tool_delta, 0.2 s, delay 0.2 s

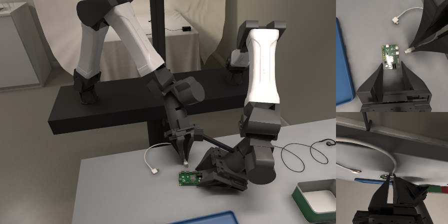R 37 515 444, 22 70 -68, 95 0 31, 10. L 76 516 381, -50 86 4, 3 -3 100, 49. Camera 1331, -1 60 80, 100 2 0

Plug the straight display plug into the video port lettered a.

R490507501518498518490 L500500500499500499500
